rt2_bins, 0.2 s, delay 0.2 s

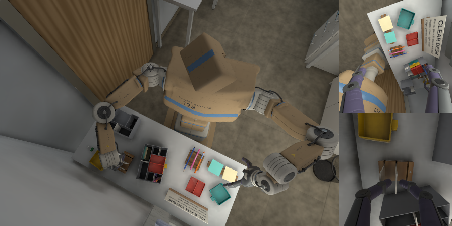R 459 -367 115, -4 0 -100, -98 21 4, 15, tips 0 -16 146, 0 16 147. L 370 212 384, -9 -27 -96, 90 -43 3, 126, tips 0 75 146, 0 -74 147. Base. Camera 464 -69 1316, -29 -8 -95, -26 97 0

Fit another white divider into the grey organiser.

0 128 128 128 128 128 128 250 128 130 128 128 126 128 128 128 128 128 128 128 0 128 128 128 128 128 128 128 128 128
